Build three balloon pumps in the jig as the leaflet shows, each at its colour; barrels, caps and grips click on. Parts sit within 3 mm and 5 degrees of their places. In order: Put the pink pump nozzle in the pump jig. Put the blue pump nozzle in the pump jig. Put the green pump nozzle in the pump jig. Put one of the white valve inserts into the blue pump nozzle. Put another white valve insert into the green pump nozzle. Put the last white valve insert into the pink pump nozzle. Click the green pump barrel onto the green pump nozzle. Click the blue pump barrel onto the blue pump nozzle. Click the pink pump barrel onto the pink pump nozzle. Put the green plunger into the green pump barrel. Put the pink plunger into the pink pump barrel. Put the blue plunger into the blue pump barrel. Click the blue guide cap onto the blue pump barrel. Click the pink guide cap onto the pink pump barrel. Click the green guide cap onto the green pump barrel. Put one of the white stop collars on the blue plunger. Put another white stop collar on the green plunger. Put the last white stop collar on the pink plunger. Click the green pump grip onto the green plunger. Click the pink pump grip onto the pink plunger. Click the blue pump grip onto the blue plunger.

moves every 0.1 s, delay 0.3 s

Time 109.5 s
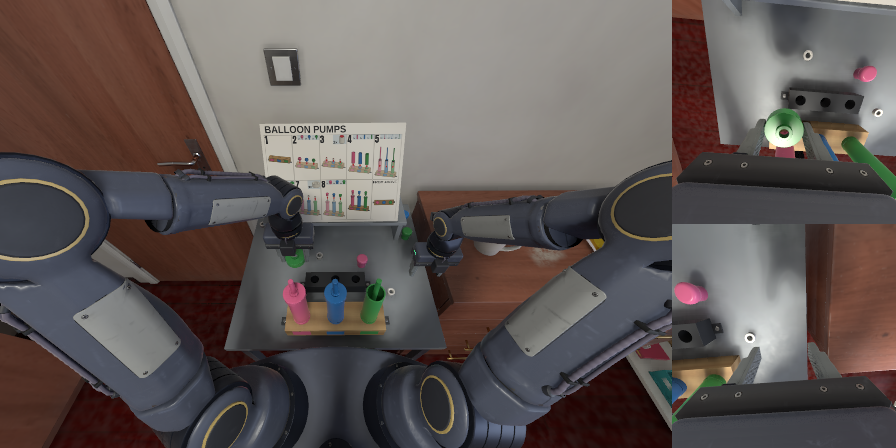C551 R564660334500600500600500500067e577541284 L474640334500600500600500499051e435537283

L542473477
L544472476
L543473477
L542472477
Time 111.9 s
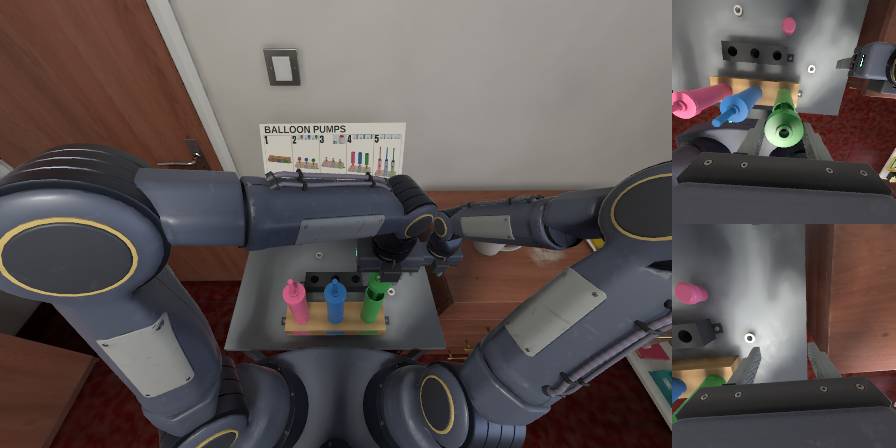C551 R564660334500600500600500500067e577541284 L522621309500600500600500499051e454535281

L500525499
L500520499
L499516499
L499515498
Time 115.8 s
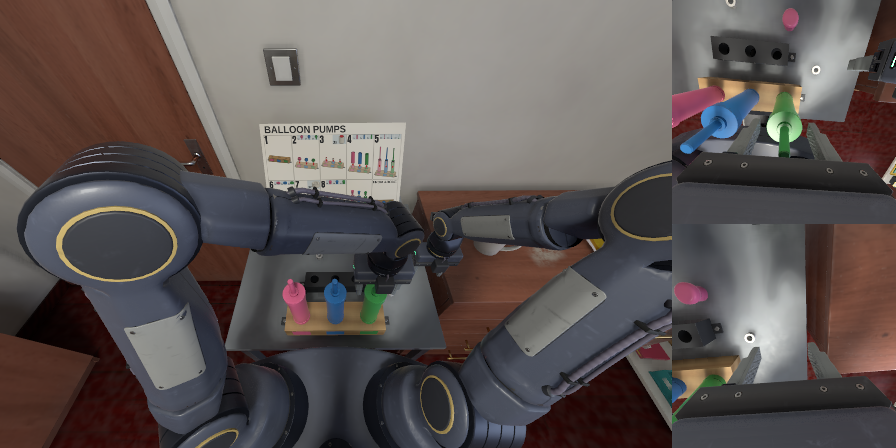C551 R564660334500600500600500500067e577541284 L521632310500600501600500500067e458537284

L471527541504500500500
L472530538504500500500
L472531539504500500500
L471531539504500500500
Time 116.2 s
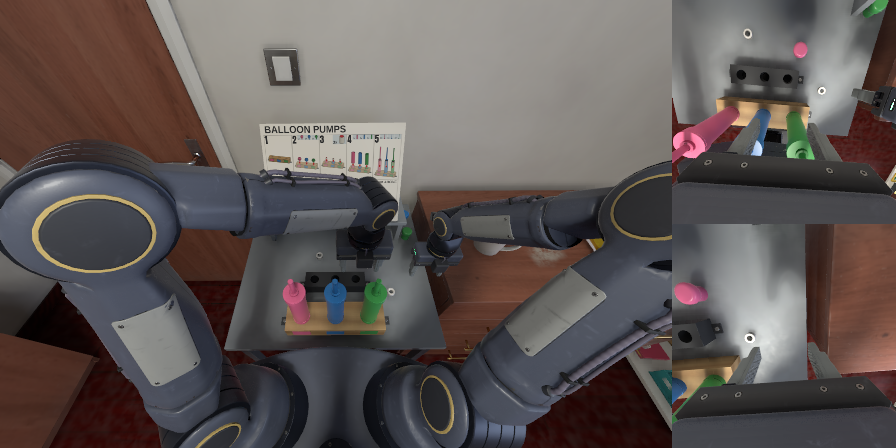C551 R564660334500600500600500500067e577541284 L512632324500600505600500500067e453536285

L472531539504500500500
L472531539504500500500
L473530539505500500500
L474533537505500500500
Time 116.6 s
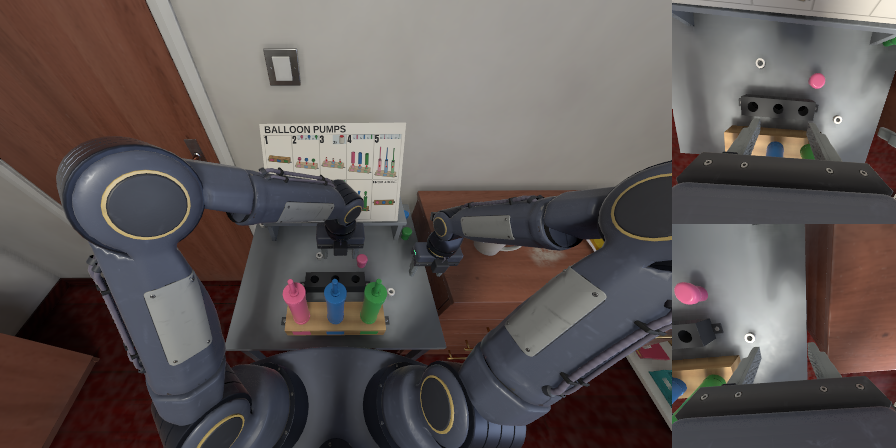C551 R564660334500600500600500500067e577541284 L500645341500600509600500500067e452540293

L476539533504500500500
L481543526
L487545518502500500500
L493539509
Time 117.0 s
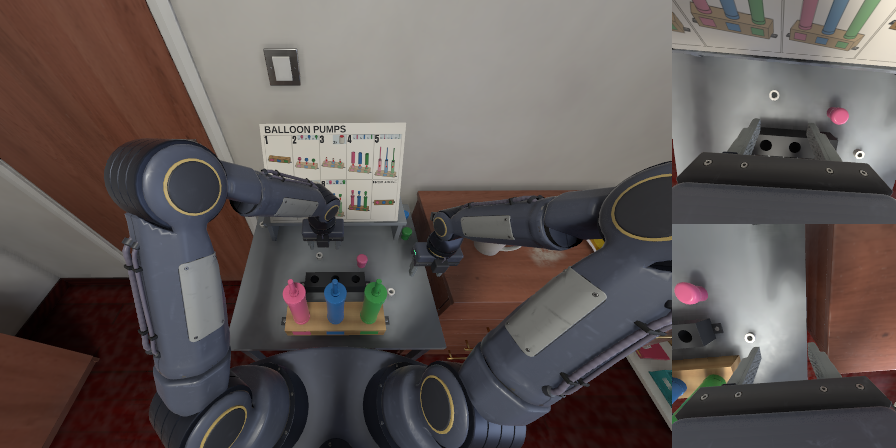C551 R564660334500600500600500500067e577541284 L488662359500599516600500500067e453549307

L497529503
L499516500
L500506499
hold
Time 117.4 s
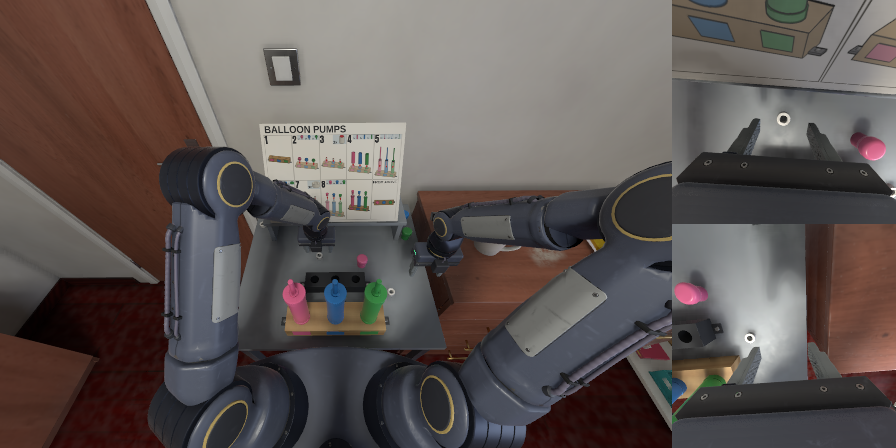C551 R564660333500600500600500500067e577541284 L484677364500599517600500500067e456556315

hold
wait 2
L500506499
L500513499
L500515500
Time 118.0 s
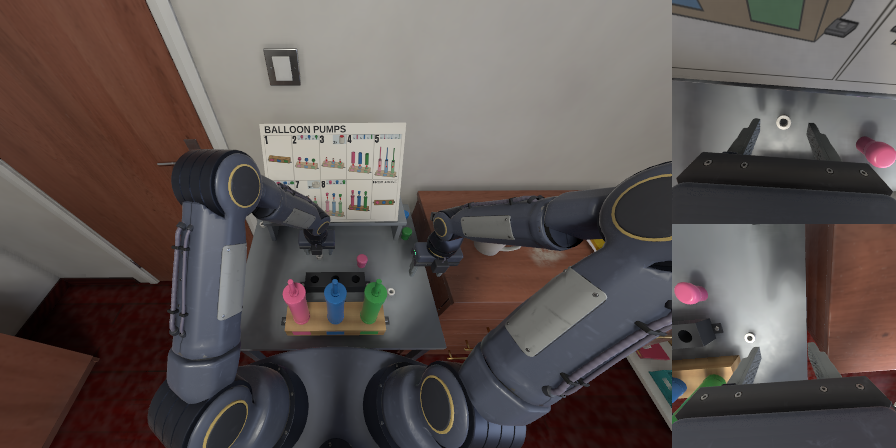C551 R564660333500600500600500500067e577541284 L485680364500599517600500500067e458558317

L499513500
L499508499
hold
hold
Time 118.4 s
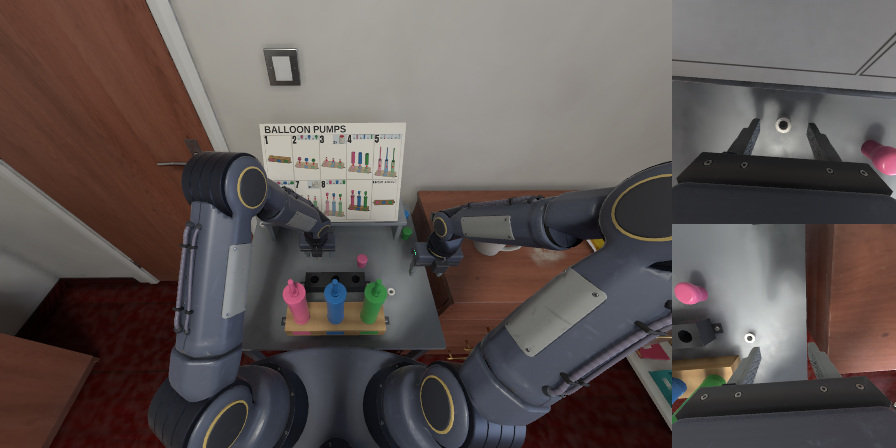C551 R564660333500600500600500500067e577541284 L485684365500599517600500500067e459561319

hold
R499499499500500500481 L500499499501500500460
L500499499501500500460
L500499499500500500460
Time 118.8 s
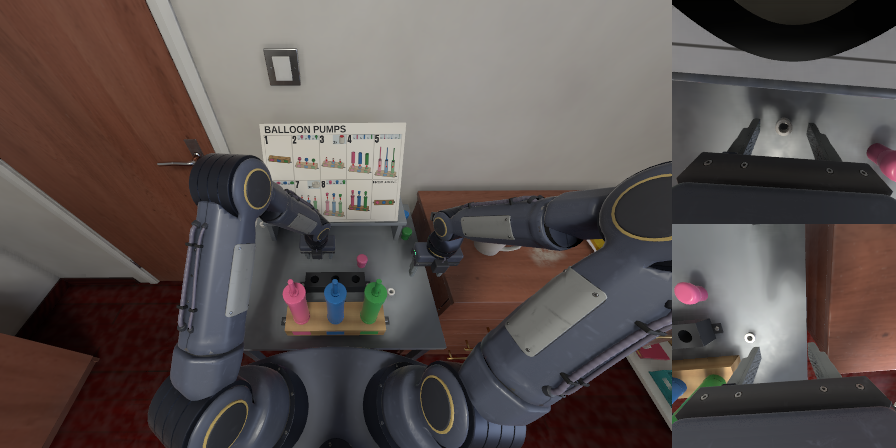C551 R564660333500600500600500500067e577541284 L485686364500599517600500500067e460562320

hold
hold
L499500499500500500460
L499499499500500500462
